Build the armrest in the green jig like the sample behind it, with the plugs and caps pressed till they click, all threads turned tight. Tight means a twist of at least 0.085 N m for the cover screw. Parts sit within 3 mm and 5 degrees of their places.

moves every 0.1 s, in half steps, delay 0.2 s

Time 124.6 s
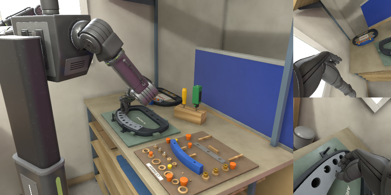C519 R466637570500600500449500586015t513525605i520553605m506553605r492533555l482533550e499578481 L371532606501600501446501416081t513510603i518411604m503410605r489410602l476412586e300520549

R469462473
R477474481
R486486487
hold
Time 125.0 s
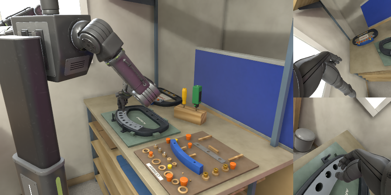C519 R461630567500600500449500586015t513526605i520553605m506553605r492533555l482533550e500578478 L371532606501600501446501416081t513510603i518411604m503410605r489410602l476412586e300520549

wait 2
Ri500500501
Rt512506499i501510502m500504502r500500501
Rt532519492i503533499m500524505r499500514l501498504
Rt541534480i502551489m500551498r496523541l497506524
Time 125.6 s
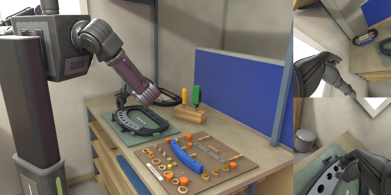C519 R460630566500600500449500586015t515526605i520555606m506553606r492533556l482533550e500578478 L371532606501600501446501416081t513510603i518411604m503410605r489410602l476412586e300520549

Rt531545468i501553479m498561487r494566539l489535537
Rt505548462i500538477m498551478r494583516l482565521
Rt491534473r497566491l485565500
Rt491516488i500505495m499508493l495538489
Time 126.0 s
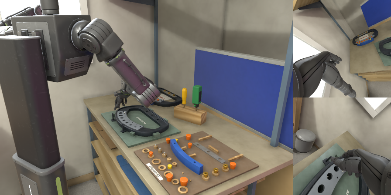C519 R460630566500600500449500586033t558562582i522607594m505608603r487569601l475546582e500578478 L371532606501600501446501416081t513510603i518411604m503410605r489410602l476412586e300520549

Rt495501501i497491508m499494505r500509493l500508495
Rt498488509i492466522m499461517r500485509l501494504
Rt491476511i492440523m500426501r503445512l505466510
Rt482465507i495435513m502422470r505420486l512442491
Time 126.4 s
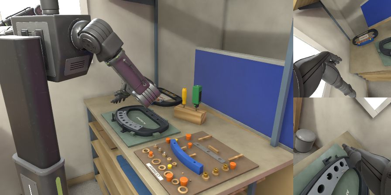C519 R460630566500600500449500586019t549585564i521614588m503620594r486617586l466596579e500578478 L371532606501600501446501416081t513510603i518411604m503410605r489410602l476412586e300520549

Rt473463497i499451501m502449460r505435459l513443470
Rt480473495l515470462
Rt487483497
Rt495494498m500499495l501499492
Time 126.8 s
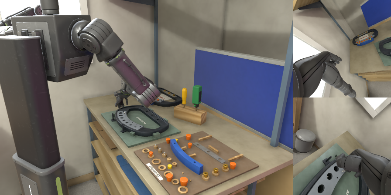C519 R460630566500600500449500586000t525545571i514541605m505537568r491534562l481533560e500578478 L371532606501600501446501416081t513510603i518411604m503410605r489410602l476412586e300520549

Rt500501500m500500496r501500498l501499498
Rt501501501
Rt501501501r500500499
Rt501501501
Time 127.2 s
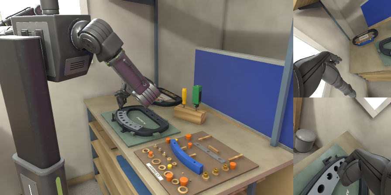C519 R460630566500600500449500586000t522538571i514540605m505536563r492534556l482532551e500578478 L371532606501600501446501416081t513510603i518411604m503410605r489410602l476412586e300520549

Rt501499502
Rt501501501
Rt501499502
Rt501499502
hold
Rt501499502
Rt501499502
hold
Rt501499501
Rt501499501
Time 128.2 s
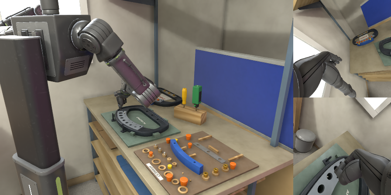C519 R460630566500600500449500586000t526535575i515538604m505537563r491534555l482532551e500578478 L371532606501600501446501416081t513510603i518411604m503410605r489410602l476412586e300520549

Rt501499501
R500500498502502500500t501499501
R502502496506514502500t501499501
R502506494512528504500t501499501
R504508492516540507500t501499501
R504510492518546507500
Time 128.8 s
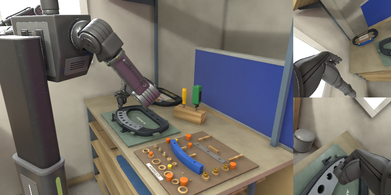C519 R460630566499600502453498588000t527535576i515538604m505537563r491534555l482532551e499579476 L371532606501600500446501416081t513510603i518411604m503410605r489410602l476412586e300520549

R502510490518548507500t501499501
R502510492518550507500
R502510492520550505500
R504512492520550505500t501500501
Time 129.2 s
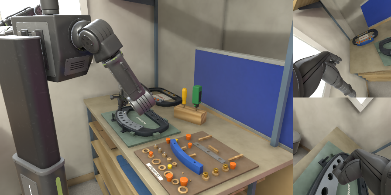C519 R461632566497599513480487597000t528534577i515538604m505537563r491534555l482532551e492585468 L371532606501600501446501416081t513510603i518411604m503410605r489410602l476412586e300520549

R502512492520550505500
R502512490518550505500t501500501
R502512490518550507500t501499501e403526462
R502512490518550507500t501499501e413520469
